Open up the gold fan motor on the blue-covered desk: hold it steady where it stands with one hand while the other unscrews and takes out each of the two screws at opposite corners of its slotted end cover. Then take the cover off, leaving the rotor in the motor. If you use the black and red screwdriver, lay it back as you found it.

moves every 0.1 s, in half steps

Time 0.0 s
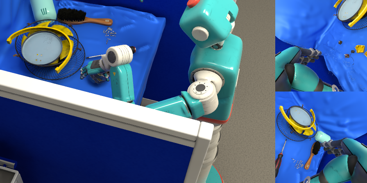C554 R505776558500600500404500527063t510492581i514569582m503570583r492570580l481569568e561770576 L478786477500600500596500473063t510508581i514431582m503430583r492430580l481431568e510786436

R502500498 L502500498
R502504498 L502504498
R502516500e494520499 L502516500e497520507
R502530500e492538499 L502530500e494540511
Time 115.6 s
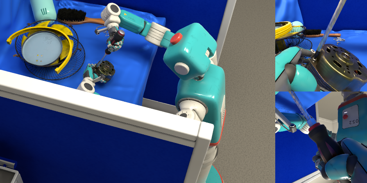C554 R488810527466478409573555460000t510532577i514532580m503525576r492531578l482531570e534825561 L477849531558561554555520419063t509517577i513434583m503433583r491435581l482438570e507842466

R510490500498506500500 Lt501492503i500505501m500503500r501498499
R505490505481534497500 Lt498495502i500503501m500502500
R495490509464564494500
R494492513454580492500
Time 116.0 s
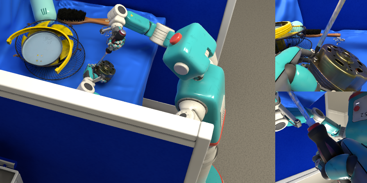C554 R487808528445468423562547437000t510532577i514532580m503525576r492531578l482531571e541833567 L477849531558561554555519418063t510515578i514434583m502433583r492433580l482438570e507842465

R493494517452584490500
R495496517454580490500
R496498515458570493500 Lt497496501i500505501m502503500r500501500
R500498510473542496500
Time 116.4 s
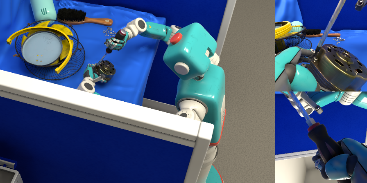C554 R484807533412457478517516403000t510532577i514532580m503525576r492531578l482531571e557841573 L477849531558561553555519418063t509515577i514434583m502433583r492433580l482438570e507842466

R503496504490516500500
hold
hold
Lt501496502
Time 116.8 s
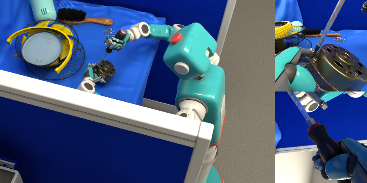C554 R484807534411457486510511401000t510532577i514532580m503525576r492531578l482531571e558841574 L477849531558561553555519418063t508515577i514435583m503433583r492434580l482438570e507842466

hold
R502498502
hold
hold
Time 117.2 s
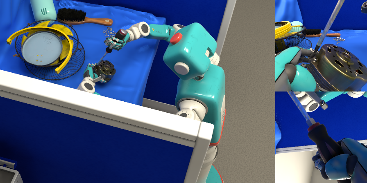C554 R484807534411457486510512401000t510532577i514532580m503525576r492531578l482531571e558841574 L477849531558561553555519418063t509516577i514435583m503433583r492434580l482438570e507842466

hold
R506492499
R510488500
R510484500 Li499504501
R510484500
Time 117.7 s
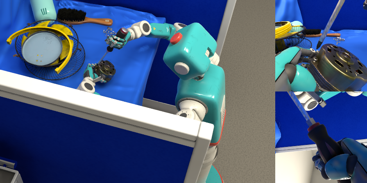C554 R485805534411457486510512401000t510532577i514532580m503525576r492531578l482531571e559839575 L477849531558561553555519418063t509516577i514434583m503433583r492434580l482438570e507842466

R505488495502500498500
R499494492505498493500
R496494490507498493500
R496494489505498493500
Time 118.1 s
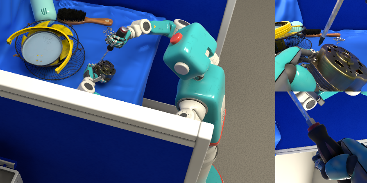C554 R485803533410460484511514402000t510532577i514532580m503525576r492531578l482531571e558836576 L477849531558561553555519418063t509516577i514434583m503433583r492434580l482438570e507842466

R496494489505498493500
R496496490507498491500
R496496490507498491500
R496494490507498493500
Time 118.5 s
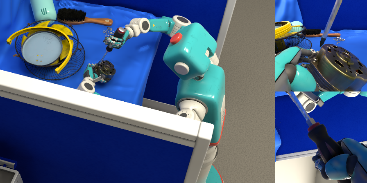C554 R483803531408466481513517402000t510532577i514532580m503525576r492531578l482531571e556831577 L477849531558561553555519418063t509516577i514434583m503433583r492434580l482438570e507842466

R496494490507498493500
R498496490505498493500
R501496492503500495500
hold
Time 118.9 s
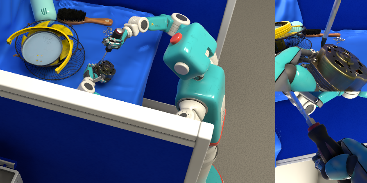C554 R482802529407471479515520403000t510532577i514532580m503525576r492531578l482531571e555828577 L477849531558561553555519418063t509516577i514434583m503433583r492434580l482438570e507842466

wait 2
L506498499
hold
Li499504501
Lt501496502
L504498497
Lm500503501
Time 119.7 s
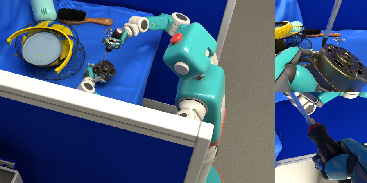C554 R482802529406471479515521403000t510532577i514532580m503525576r492531578l482531571e555828577 L477849531558561553555519418063t509515577i513435583m503434583r492434580l482438570e507842465

L506498499
Rt506522484i498482488
Ri498482487l498498500 Lt500498501i500502500m501502500
Lt500499500i500501500m500501500
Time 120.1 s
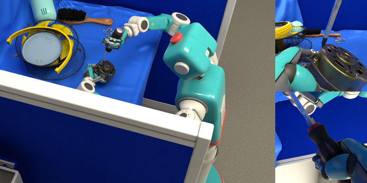C554 R482802529406471479515521403000t510532577i514532580m503525576r492531578l482532571e555828577 L477849531558561553555519418063t509515577i513435583m502434583r492434580l482438570e507842465

Lt500501499i500499500m500499500r500499500l500499500
Lt501503498i500496499m500496499r500496500l500498500
Lt502504498i500493497m500493498r500493498l500496498
Rt506522485l500497499 Lt503506496i500478486m501478486r500479488l500485489
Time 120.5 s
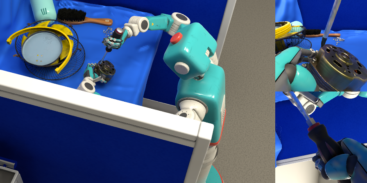C554 R482802529406471479515521403000t510532577i514531579m503525576r492531578l481532571e555828577 L477849531558561554555519418063t510519575i513430582m502428582r492429579l482435570e507842465

Lt501505496i501482489m500482488l498480483
Lt500504496i501488491l497483485
Li501494494
hold
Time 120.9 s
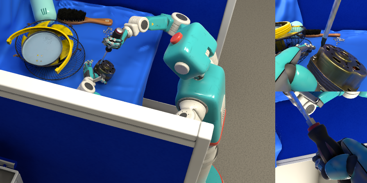C554 R482802529406471479515521403000t510532577i514531579m503525576r492531578l481532571e555828577 L477849531558561554555519419063t510524571i514414572m502412571r492412569l479417554e507842465

Lt500501499
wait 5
Ri498483488l501497499
L508502499498500502500
L512506500499500504500
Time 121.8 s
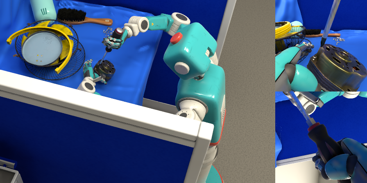C554 R482802529406471479515521403000t510532577i514531579m503525576r492531578l482531571e555828577 L478849531558562553555519418063t510525570i514412570m502412570r492412569l479416553e508842465

L512506500499502506500
L512504500499502506500
L512504498499502506500
L510504498499502506500
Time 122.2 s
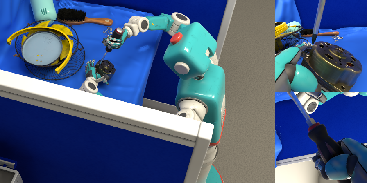C554 R482802529406471479515521403000t510532577i514531579m503525576r492531578l482531571e555828577 L479851532556565552553521418063t510525570i514412570m502412570r492412569l479416553e508844465

hold
L506498497
Li500501501m500501501r500502501l500501502
Lt500496504i500505504m500505504r500505504l501504505
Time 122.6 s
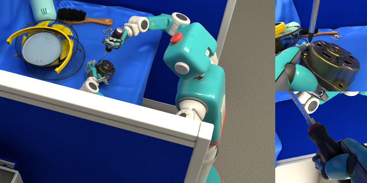C554 R482802529406471479515521403000t510532577i514531579m503525576r492531578l482531571e555828577 L480851532555566551552521417063t510525570i514412570m502412571r492412569l479417554e508844464

hold
Li500505504m500505504r500505504l501504504
Lt500502498i500506504m500505504r500505504l501504504
Li500506504m500505504r500506504
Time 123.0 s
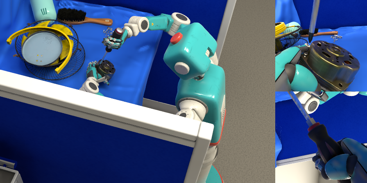C554 R482802529406471479515521403000t510532577i514531579m503525576r492531578l482531571e555828577 L480851532555566551552521417063t510522573i514418574m502417575r492418573l481421559e508844464

Li500506504m500505504r500506504l501504504
Li501500500m500506503r500506503l500504504
Li500500499m500506503r500506503l500505504
Lt500499500i500503501m500502500l500506504
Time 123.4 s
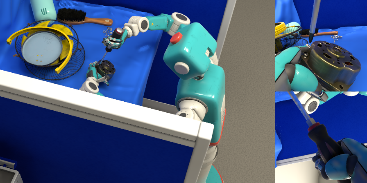C554 R482802529406471479515520403000t510532577i514531579m503525576r492531578l482531571e555828577 L480851532555566552552521417063t510525570i514421576m502423579r492426578l481427564e508844464

Lt500495503i500506503m500503500
Lt500493505i500507504m501504501
Lm501504501
Lt500497502i500504502r500503501
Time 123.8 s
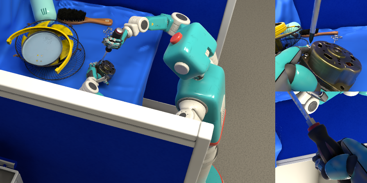C554 R482802529406471479515521403000t510532577i514531579m503525576r492531578l482531571e555828577 L480851532555566552552521417063t510522573i514424578m502424579r492427579l481431567e508844464

Lm500503501
L506500499t500499500
Lr499503501
Lt501498501i501504502m500504501l500501501
hold
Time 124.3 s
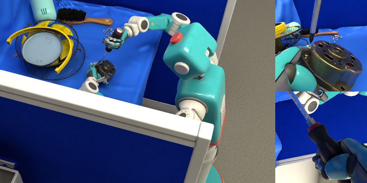C554 R482802529406471479515521403000t510532577i514531579m503525576r492531578l482531571e555828577 L480851532555566552552521417063t510522572i513424578m502425580r492427579l481431567e508844464

Lt500498502
Lm501502501
Lr500503501
R502500500498500500500 Li501505502m501503501
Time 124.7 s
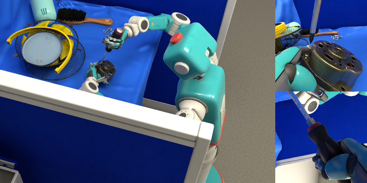C554 R482802529406471479515521403000t510532577i514531579m503525576r492531578l482531571e555828577 L480851532555566552552521417063t510521573i514425579m502426580r492427579l481432568e508844464

R501502504496502499500i498483489l499498499 Ll500501500
R499504506496502499500 Lr500504501
R499506506496502499500
R497506505496502501500 Li500504502
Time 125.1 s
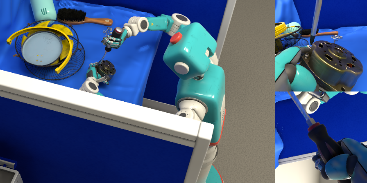C554 R482804531406471481514517403000t510532577i514532580m503525576r492531578l482531571e555829577 L480851532555566552552522417063t510521573i514425579m502426580r492428579l481433568e508844464

R496506501496502501500
R498508498
R497510496
R499506496
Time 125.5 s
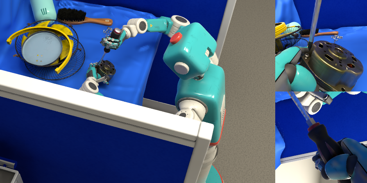C554 R480806532406471483513515402000t510532577i514532580m503525576r492531578l482531571e555831576 L480851532555566552552522417063t510521573i513425579m502427580r492428579l481433568e508844464

hold
R501498496 Li501503501m500503501
hold
hold
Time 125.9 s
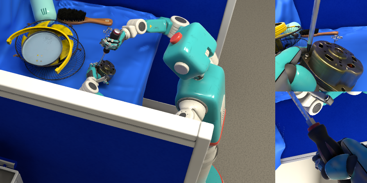C554 R480806531406471483513515402000t510532577i514532580m503525576r492531578l482531571e555832576 L480851532555566552552522417063t510521573i513426579m502427581r492428579l481433568e508844464

Lt500498501
hold
R503498495
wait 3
R501500494502500500500
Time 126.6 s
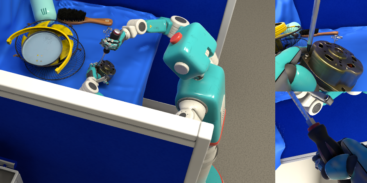C554 R480806531406471483513516402000t510532577i514532580m503525576r492531578l482531571e555832576 L480851532555566552552522417063t509521573i513425579m502427581r492428579l481433568e508844464

R501504492
R499504494502500502500
R499504494502498502500
R501504494508486501500 Lm500503501
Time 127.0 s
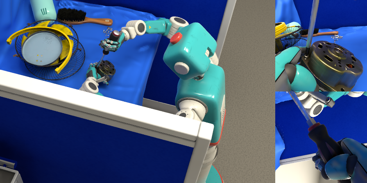C554 R480807530406470480515518403000t510532577i514532580m503525576r492531578l482531571e554832575 L480851532555566552552522417063t509521573i513425579m502427581r492428579l481433568e508844464

R502502489514470500500 Lt502498501
R504502487521452503500 Lr499504501
R506504485525436504500
R509504484529426505500 Lt502498502
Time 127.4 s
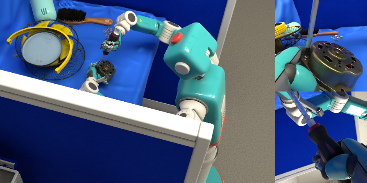C554 R481807527421475443549532419000t510532577i514532580m503525576r492531578l481531571e546833571 L480851532555566552552522417063t509522572i513425579m502427581r492428579l481433568e508844464

R511504484532422507500 Lr500503501
R514506485530424507500
R514506487527432506500 Lt502498501
R513502492517456503500 Lr500504501
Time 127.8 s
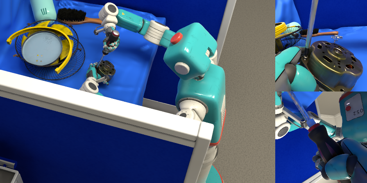C554 R484808524460488409579547460000t510532577i514532580m503525576r492531578l481531571e532822560 L480851531555565552552522417063t509521573i513425579m502427581r492428579l481433568e508844465

hold
R510496498
R510492500498504500500
R504490501488530500500 Lr500503501
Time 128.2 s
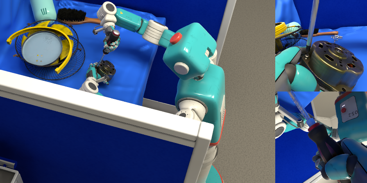C554 R484808524460488409578546459000t510532577i514532580m503525576r492531578l482531571e531820558 L479851532555565552552522417063t511522573i514426579m502427581r492429579l481433568e508844464

R497492505477558498500 Lt499498501
R496494511469576495500
R494494513467586495500
R494496513467588495500
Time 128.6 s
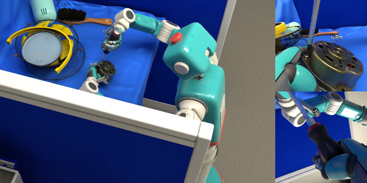C554 R481806528417474450543530415000t510532577i514532580m503525576r492531578l482532571e545832570 L480851532555566552552521417063t510522572i514426579m502427581r492429579l481433568e508844464

R494498513469582495500
R499496508475554498500
R505494503488522502500
hold
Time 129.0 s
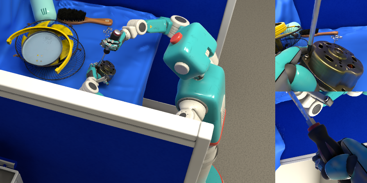C554 R480806531406471482513517402000t510532577i514532580m503525576r492531578l482532571e555831576 L480851532555566552552521417063t509522572i514426579m502427581r492428579l481433568e508844464

Lm500502500
hold
R499500494 Lt501497502
R497502492 Lm500502501
R497504492502500500500
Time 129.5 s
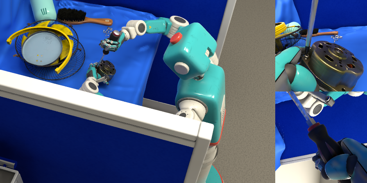C554 R479807530406471482513517402000t510532577i514532580m503525576r492531578l482532571e554831576 L480851532555566552552521417063t510522572i514426579m502427581r492429579l481433568e508844464

R499504494
R501504494504490499500
R501504492510476500500
R502504487518456501500
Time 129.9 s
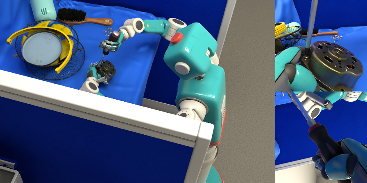C554 R480807529409473470524522406000t510532577i514532580m503525576r492531578l481531571e552833574 L480851531555566552552522417063t509522572i513426579m502427581r492428579l481433568e508844464

R504504485525438502500i498482488l501498499
R508504485527426506500
R511506484529422505500
R514506485529422505500
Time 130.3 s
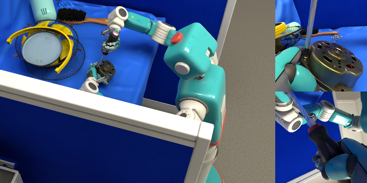C554 R482808525438482424566540437000t510532577i514532580m503525576r492531578l482531570e540829566 L480851531555566552552522417063t509522572i513425579m502427581r492428579l481433568e508844465

R514506487527426506500
R514504489519448503500
R511500494508476501500
R510496498
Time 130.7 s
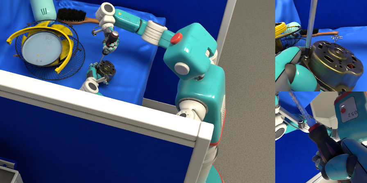C554 R484808523463491407581546463000t510532577i514532580m503525576r492531578l482531570e530818556 L480851531555565552552522417063t509522572i514426579m502427581r492428579l481433568e508844465

R510492498 Lt502497502r499503501
R506492501492522501500
R501492504480550499500
R497494509471570499500i498482487l499499500 Lr500503501
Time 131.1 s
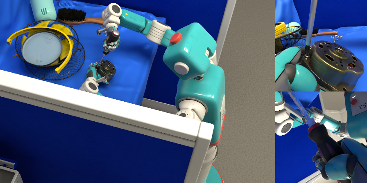C554 R483807524448485416573543447000t510532577i514532580m503525576r492531578l482531570e535824563 L480851532555566552552522417063t511522572i514426579m502427581r492429579l481433568e508844464

R494494511469582497500 Lt499498502
R492494514467588495500
R494496513467584497500
R498496511473566498500 Lt500497501l500500501
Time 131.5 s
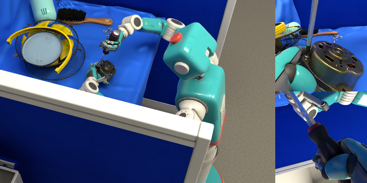C554 R480806529408473472522522405000t510533577i514531579m503525576r492531578l482532571e550833573 L480851532555566552552521417063t510521573i514426579m502428581r492429580l481433568e508844464

R503496506484534501500 Lt500497502i500504502r500504501
R504496499 Lm500503500
Li500503501m500502500r500503501
Lt499496502i501505502m500503501r500504501l500501501
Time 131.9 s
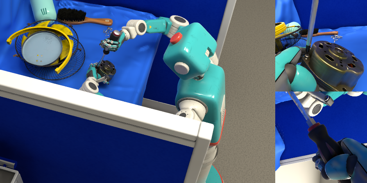C554 R480806530406471482514517402000t510533577i514531579m503525576r492531578l482532571e554831576 L480851532555566552552521417063t511519575i513426579m502428581r492429580l481433569e508844464

Lm500504501
R502498498
R500502500500502500500 Lt498498501
R500504500500502498500
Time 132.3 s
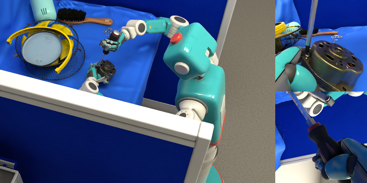C554 R480807530406471483513517402000t510533577i514531579m503525576r492531578l482532571e554831576 L480851532555566551552521417063t511517576i513426579m502427581r492429580l481434569e508844464

R500504498
R499504496502494500500
R501504492508482501500
R502504489514464502500
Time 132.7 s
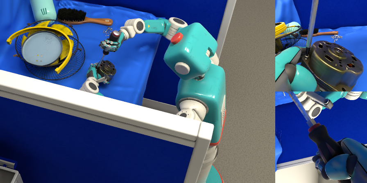C554 R480807529408473473522521405000t510533577i514531579m503525576r492531578l481531571e553832575 L480851531555566552552521417063t510517576i513426579m502427581r492428579l481434569e508844464

R504504487521446503500
R506504485525432506500
R509506484530422507500
R513506484530420507500
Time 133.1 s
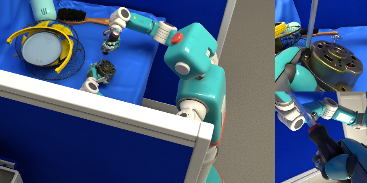C554 R481808525433480428563538432000t510533577i514531579m503525576r492531578l481531571e541830568 L480851531555566552552521417063t510517576i513425579m502427581r492428579l481434569e508844465

R514506487527424506500
R514504489523438504500
R511502492513464504500
R510498496 Li503506503
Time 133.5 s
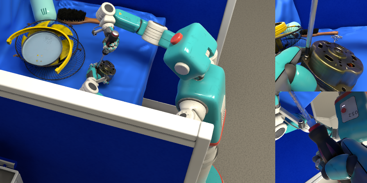C554 R484808524463490407580547463000t510533577i514531579m503525576r492531578l481531571e530819557 L480851531555565552552521417063t510517576i513425579m502427581r492428579l481434569e508844465

R510494498
R508492501496510501500
R503492504486538498500
R497492507475564498500
